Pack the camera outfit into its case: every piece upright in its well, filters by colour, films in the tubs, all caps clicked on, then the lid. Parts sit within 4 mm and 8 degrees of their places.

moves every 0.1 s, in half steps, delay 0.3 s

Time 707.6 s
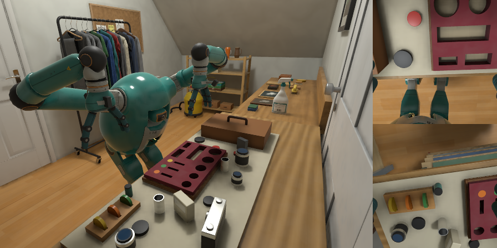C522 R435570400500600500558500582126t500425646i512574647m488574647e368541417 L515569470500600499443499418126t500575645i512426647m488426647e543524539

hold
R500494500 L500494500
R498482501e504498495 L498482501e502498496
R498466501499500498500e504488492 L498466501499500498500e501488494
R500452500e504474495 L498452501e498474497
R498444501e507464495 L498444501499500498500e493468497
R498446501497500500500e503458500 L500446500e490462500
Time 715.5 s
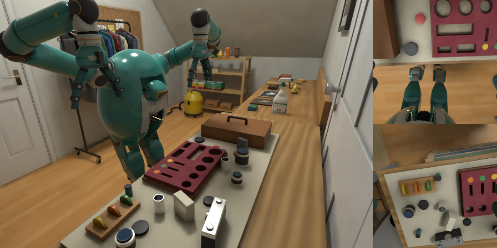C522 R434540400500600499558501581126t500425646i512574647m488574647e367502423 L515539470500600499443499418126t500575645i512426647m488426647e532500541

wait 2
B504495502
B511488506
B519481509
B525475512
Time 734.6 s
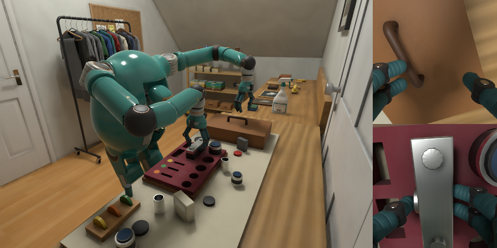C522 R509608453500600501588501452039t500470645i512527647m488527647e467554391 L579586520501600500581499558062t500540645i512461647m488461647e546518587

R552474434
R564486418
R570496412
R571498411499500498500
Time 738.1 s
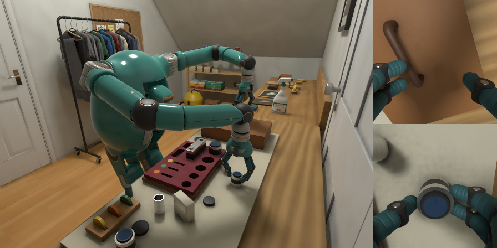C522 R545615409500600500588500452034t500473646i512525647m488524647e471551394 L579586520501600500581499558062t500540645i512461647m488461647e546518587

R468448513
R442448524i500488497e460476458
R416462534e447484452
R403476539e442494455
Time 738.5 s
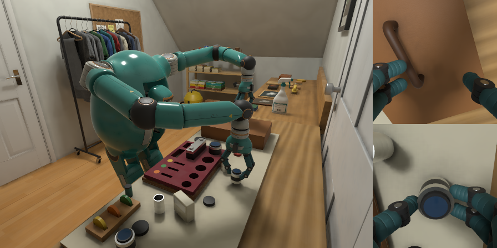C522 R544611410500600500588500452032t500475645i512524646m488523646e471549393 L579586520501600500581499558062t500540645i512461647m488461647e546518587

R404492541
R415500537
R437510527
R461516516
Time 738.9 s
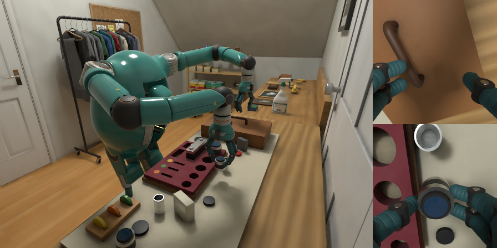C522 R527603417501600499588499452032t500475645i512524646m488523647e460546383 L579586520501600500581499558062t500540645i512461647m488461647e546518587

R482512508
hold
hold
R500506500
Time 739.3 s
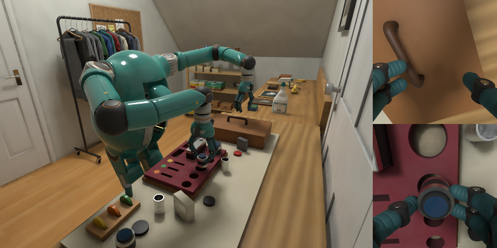C522 R513604422501600500588499452032t500475645i512524646m488523647e452548379 L579586520501600500581499558062t500540645i512461647m488461647e546518587

R500512500
R500516500
R502516499
R500520500
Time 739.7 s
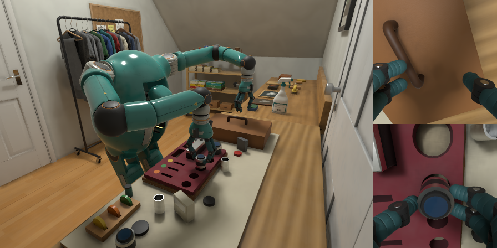C522 R513605423500600500588500452032t500475645i512524646m488523647e451548379 L579586520501600500581499558062t500540645i512461647m488461647e546518587

R500522500
R500520500
R500516500499500498500
R500508500
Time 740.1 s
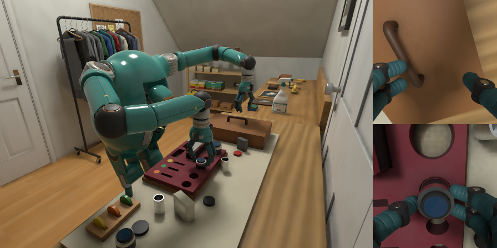C522 R513609423500600500588500452032t500475645i512524646m488523647e451550379 L579586520501600500581499558062t500540645i512461647m488461647e546518587

hold
hold
R500504500t500508498i500494498m500494498
Rt500499500i500499500m500499500
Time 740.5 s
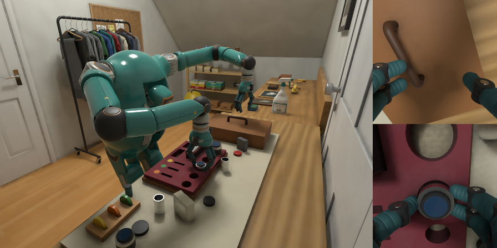C522 R513612423501600500588499452032t500475645i512524646m488523647e451552379 L579586520501600500581499558062t500540645i512461647m488461647e546518587

Rt500498500i500502500m500502500
R500502500t500497500i500503500m500503500
R500486500t500497500i500504500m500504500
R504468502498494501500t500495500i500506500m500507500
R526460508500466500500
R547466514501438502500
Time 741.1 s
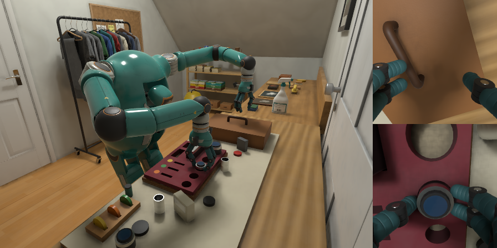C522 R513612423501600500588499452036t500472645i512526646m488525646e451552379 L579586520501600500581499558062t500540645i512461647m488461647e546518587

R560478516501426502500
R563488517500422500500
R563494517500420500500e552482535
R561496518500424500500
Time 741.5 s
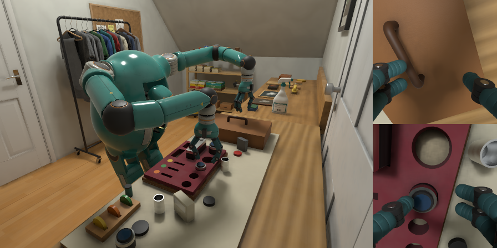C522 R520605425500600500598500482046t500468645i512531646m488531646e456548381 L579586520501600500581499558062t500540645i512461647m488461647e546518587

R553496516500438500500
R541500511500456500500
R522500506499476498500
hold
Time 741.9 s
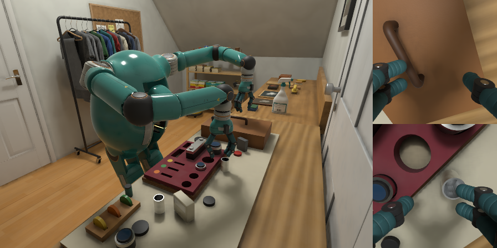C522 R533603429499600500592501538046t500468645i512531646m488531646e468545389 L579586520501600500581499558062t500540645i512461647m488461647e546518587

R500500500
hold
R500504500t500503500i500497500m500496500
R501522502m500497500
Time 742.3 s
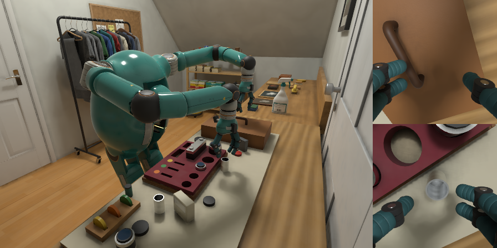C522 R537603430500600499585501552046t500468645i512531646m488531646e472544393 L579586520501600500581499558062t500540645i512461647m488461647e546518587

R500542504
R500544504t500504499i500497499m500497499
R500534500t500510498i500492498m500492498
R502518499t500502500i500498500m500498500
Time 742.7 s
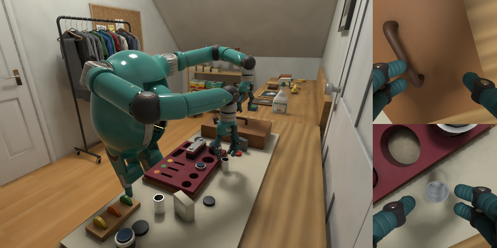C522 R537607430500600499585501552042t500470645i512529647m488529646e472545393 L579586520501600500581499558062t500540645i512461647m488461647e546518587

Rt500498501i500501501m500502501
Ri500504501
Rt500497501
Rt500503500i500496500m500496500
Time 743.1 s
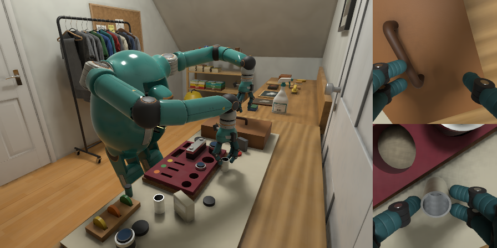C522 R538613430500600499585500552032t500475644i512525646m488525646e472549394 L579586520501600500581499558062t500540645i512461647m488461647e546518587

R499502498t500504500
Rt500505500m500495500
R500502500t500505500i500496500m500495500
Rt500504500i500496500m500495500
Rt500505500i500496500m500495500
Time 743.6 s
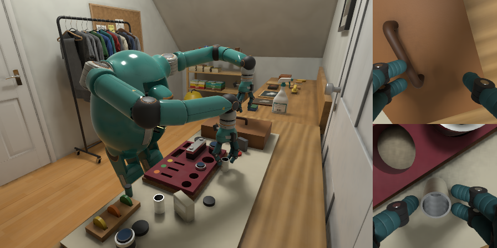C522 R537613430500600499586500552033t500474645i512525646m488525646e472549394 L579586520501600500581499558062t500540645i512461647m488461647e546518587

Rt500499500i500501500m500495500
Rt500503499i500498499m500498499
R500496500t500507497i500495498m500496498
R500474500t500509497i500494498
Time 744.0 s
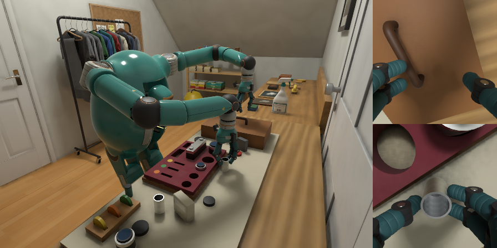C522 R538613430500600499586500552026t500478646i512522647m488520647e472549394 L579586520501600500581499558062t500540645i512461647m488461647e546518587

R498448501500506500500t500507498i500495499
R497434506500534500500t500507498i500494499m500496499
R492434514500564500500e501468495
R485452527500568500500
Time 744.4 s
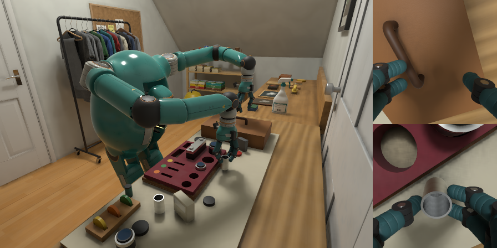C522 R537609431500600499586500551024t500479645i512521646m488519646e472548394 L579586520501600500581499558062t500540645i512461647m488461647e546518587

R481470531500558500500t500508498i500492498m500494499
R485488522500534500500t500509497m500494498
Ri500491497m500493498
Rt500510497
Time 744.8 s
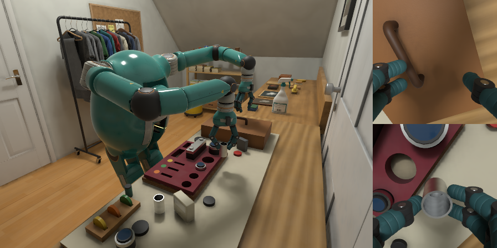C522 R535597435500600499599500511024t500479645i512522647m488519646e472542393 L579586520501600500581499558062t500540645i512461647m488461647e546518587

R502502499501500502500t500509498i500492498m500495499
Rt500507498i500493498m500496499
hold
hold
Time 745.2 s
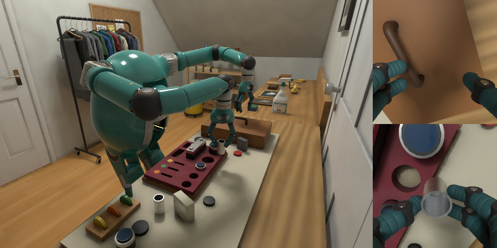C522 R534596436500600499600500502023t500479645i512521646m488519646e472543393 L579586520501600500581499558062t500540645i512461647m488461647e546518587

B499497500
B497491500
B495484500
R496498498 B493478500
B492473500
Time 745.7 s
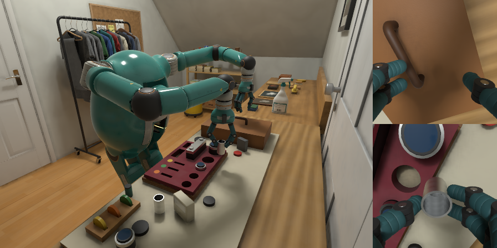C522 R534596436500600499600500502024t500479645i512521647m488519646e472543393 L579586520501600500581499558062t500540645i512461647m488461647e546518587

B491469501
B490468501
B490467500
B490467500
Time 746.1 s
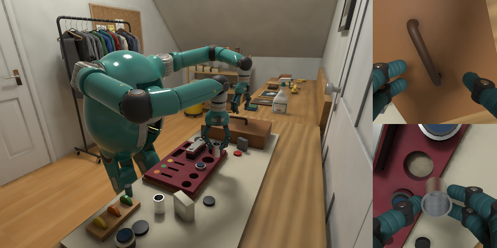C522 R527596430500600499600500502024t500479645i512521647m488519646e465543387 L572586513501600500581499558062t500540645i512461647m488461647e539518581

B490468500
B491470500
B493474500
B494480501
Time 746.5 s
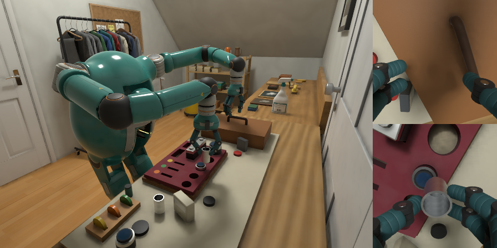C522 R516596419500600499600500502024t500479645i512521647m488519646e454543376 L560586503501600500581499558062t500540645i512461647m488461647e528518570

B496485500
B497492500
hold
hold
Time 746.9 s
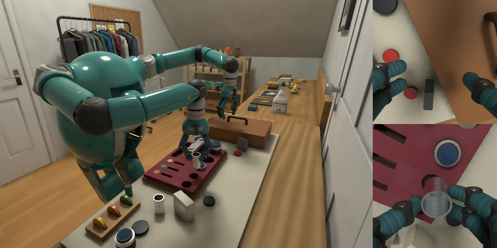C522 R507596411500600500600500502024t500479645i512521647m488519646e446543368 L551586494502600500581499558062t500540645i512461647m488461647e519518562

hold
hold
hold
hold
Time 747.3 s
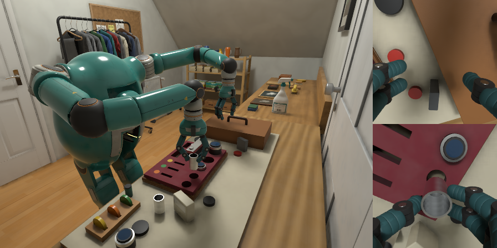C522 R505596410500600499600500502024t500479645i512521647m488519646e444543366 L550586494501600500581499558062t500540645i512461647m488461647e517518561

hold
R501512502
R501526502
R500530500
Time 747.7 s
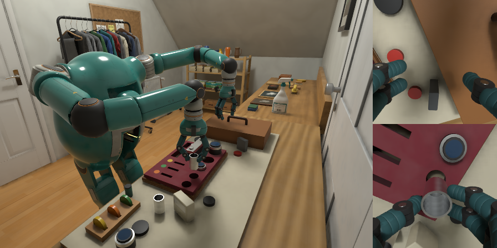C522 R505596410500600499600500502024t500479645i512521647m488519646e444543366 L550586493501600500581499558062t500540645i512461647m488461647e517518561

R500524500
R500514500
R500506500
hold
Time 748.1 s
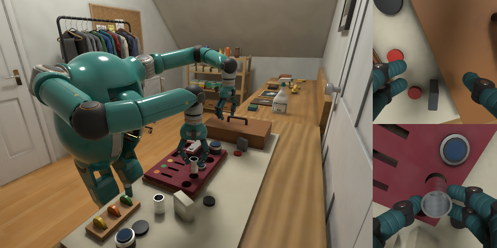C522 R505601410500600500600500502024t500479645i512521647m488519646e444545367 L550586493501600500581499558062t500540645i512461647m488461647e517518561

hold
R499506498502500499500
R498512497503500498500
R499516498
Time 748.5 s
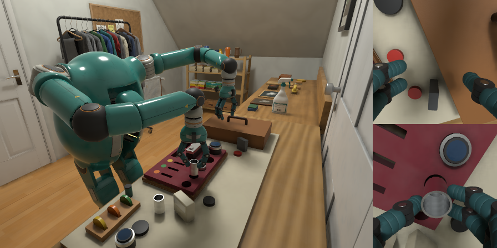C522 R505602410500600499600500502024t500479645i512521647m488519646e444546367 L550586493501600500581499558062t500540645i512461647m488461647e517518561

R500516500
R500520500
R500526500
R500526500
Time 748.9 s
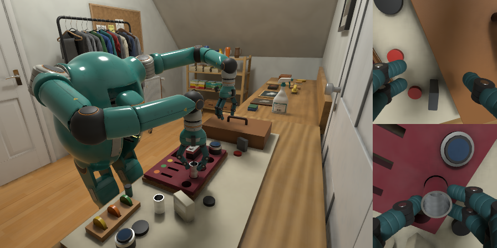C522 R505605410501600501600499502024t500479645i512521647m488519646e443547366 L550586493501600500581499558062t500540645i512461647m488461647e517518561

R500520500
R500510500
hold
R500500500
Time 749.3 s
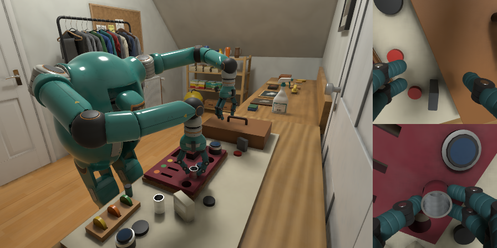C522 R505610410500600501600499502024t500479645i512521647m488519646e442550367 L550586493501600500581499558062t500540645i512461647m488461647e517518561

hold
Rt500505498i500495499m500497499
R500502500t500502500i500498500m500499500
Rt500499500i500501500m500501500
R500502500t500498500i500502500m500502500
R500498500t500497500i500504500m500504500
R500478500t500496500i500504500m500505500
R496456493502504499500t500494500i500505500m500507500
R471460466500522500500i500503500
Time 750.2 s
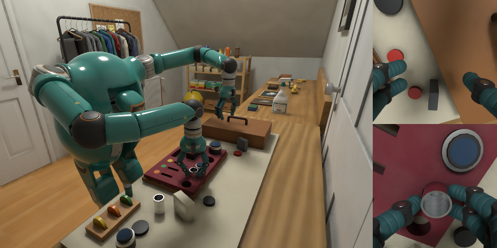C522 R505611410501600501600499502027t500478646i512523647m488520647e442551367 L550586494501600500581499558062t500540645i512461647m488461647e517518561

R444476433498542501500
R427490412498560501500e417490434
R422498406501568502500e407490438
R424500410501566502500
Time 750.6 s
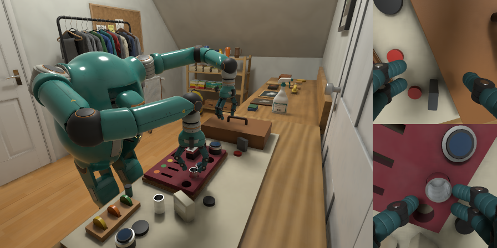C522 R503605407501600501600499495038t500472646i512528647m488526647e440548363 L550586494501600500581499558062t500540645i512461647m488461647e517518561

R431500419499558503500
R448500437499544503500
R464502456498528501500
R481502479498512501500
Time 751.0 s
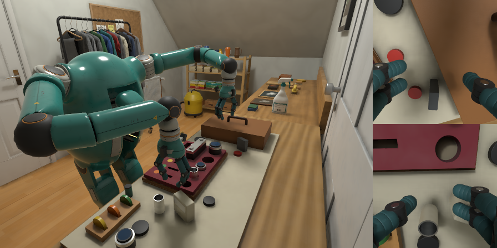C522 R486603387501600501586499450040t500471646i512528647m488528647e420546350 L550586493501600500581499558062t500540645i512461647m488461647e517518561

hold
hold
R502500499
hold
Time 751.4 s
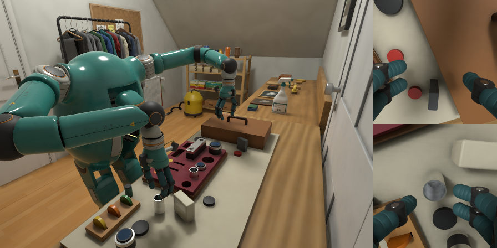C522 R478604377501600500572499431040t500471646i512528647m488528647e409545346 L550586493501600500581499558062t500540645i512461647m488461647e517518561

R500512500
R500532504
R500544504
R499540503
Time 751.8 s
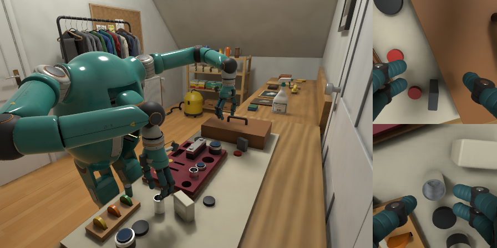C522 R478604376500600500572500431040t500471646i512528647m488528647e409545346 L550586494501600500581499558062t500540645i512461647m488461647e517518561

R500526500
R500512500
hold
hold
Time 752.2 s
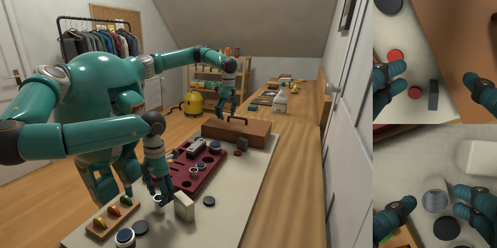C522 R478611377500600500572500431040t500471646i512528647m488528647e409549346 L550586493501600500581499558062t500540645i512461647m488461647e517518561

R500500500t500504500i500495500m500496500
R500502500t500505500i500494500m500495500
Rt500505500m500495500
Rt500505500i500494500m500495500
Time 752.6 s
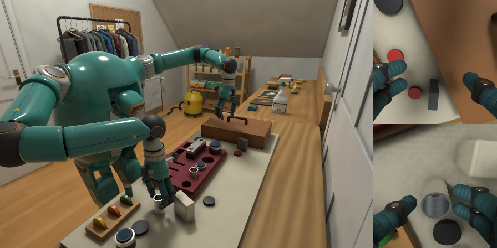C522 R478613377500600500572500431039t500471646i512528647m488528647e409550347 L550586493501600500581499558062t500540645i512461647m488461647e517518561

Rt500505500i500494500m500495500
Rt500505500i500494500m500495500
Rt500501500i500499500m500495500
R500496500t500503499i500497499m500499500
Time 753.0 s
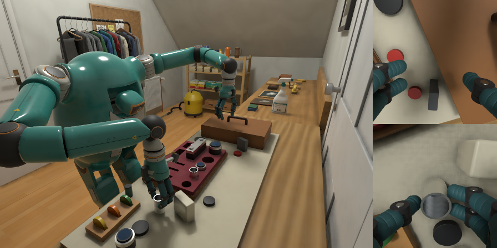C522 R478613377500600500572500431027t500477646i512521647m488522647e409550347 L550586493501600500581499558062t500540645i512461647m488461647e517518561

R501482502t500508497i500494497m500496498
R505464504t500511496i500491497m500494498
R520450519t500509497i500493498m500495498
R536448535501500502500m500495498
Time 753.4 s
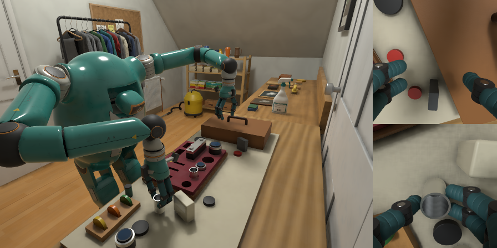C522 R478612377500600500572500431025t500478646i512520647m488520647e409550347 L550586493501600500581499558062t500540645i512461647m488461647e517518561

R554460555i500493498
R568476567e582494536
R565490566
R556500558
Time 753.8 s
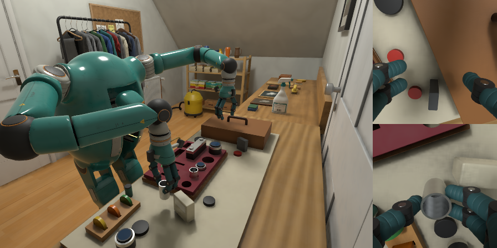C522 R484602383500600500572500431023t500479645i512519647m488519646e415546348 L550586493501600500581499558062t500540645i512461647m488461647e517518561

R540510542
R525516525
R512510509
hold
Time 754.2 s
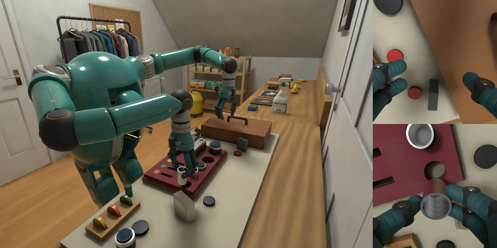C522 R497600396499600500572501431023t500479645i512519647m488519646e431546356 L550586494501600500581499558062t500540645i512461647m488461647e517518561

hold
hold
R498506501501500497500
R498514501502500496500
R500516500501500497500
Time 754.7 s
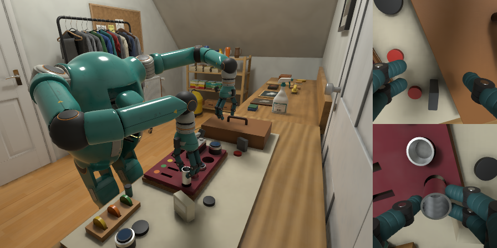C522 R499602398500600500572500431023t500479645i512519647m488519646e435548359 L550586493501600500581499558062t500540645i512461647m488461647e517518561

R500516500
R498522501
R500526500
R500524500
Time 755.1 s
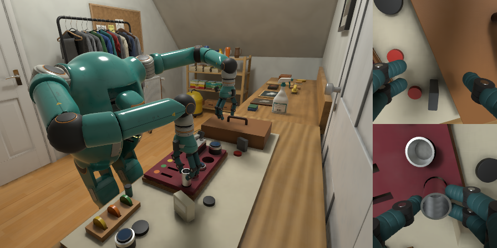C522 R499604398501600501572499431023t500479645i512519647m488519646e434549359 L550586493501600500581499558062t500540645i512461647m488461647e517518561

R500520500
R500512500
hold
hold
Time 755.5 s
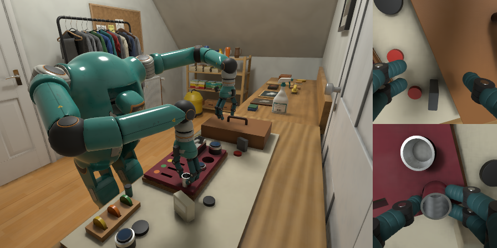C522 R499609399501600500572499431023t500479645i512519647m488519646e433552359 L550586493501600500581499558062t500540645i512461647m488461647e517518561

R500502500t500506498i500494498m500496499
Rt500502500i500498500m500499500
Rt500499500i500501500m500501500
R500498500t500498500i500502500m500502500
R500480500t500497500i500504500m500504500
R497460495500502500500t500496500i500505500m500505500
R478460469500508500500t500488500i500512500m500512500
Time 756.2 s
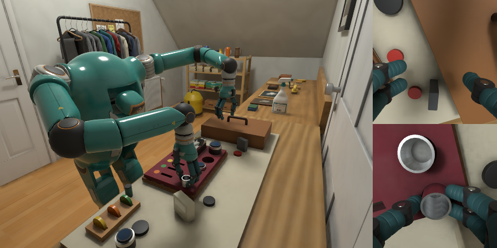C522 R499611399502600500572499431025t500478646i512520647m488520646e433553359 L550586494501600500581499558062t500540645i512461647m488461647e517518561

R456472438500514500500t500487500i500513500m500513500
R441486416501522502500e424480451
R432496405501526502500e413480453
R431500403501528502500e407482458
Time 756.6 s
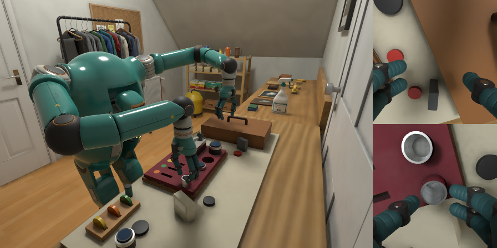C522 R497605396502600500571499429036t500473646i512526647m488526646e431549357 L550586494501600500581499558062t500540645i512461647m488461647e517518561

R430500402498530501500
R430500402498532501500
R431500403501530502500
R436500412501526502500
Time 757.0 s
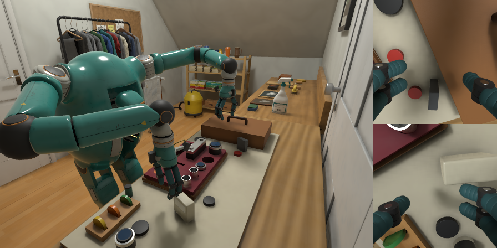C522 R483603376501600501556500417055t500463646i512536647m488536646e413545347 L550586493501600500581499558062t500540645i512461647m488461647e517518561

R443500420498522501500
R457500437498516501500
R468500456501510502500
R485500478
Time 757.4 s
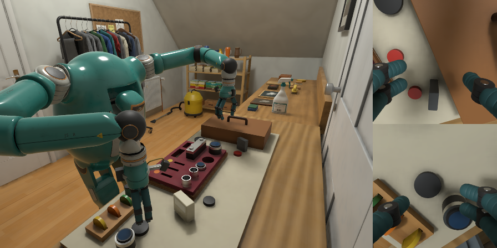C522 R468603355500600501536500407056t500463646i512536647m488536646e393541342 L550586493501600500581499558062t500540645i512461647m488461647e517518561

R496500493
hold
hold
R501526502
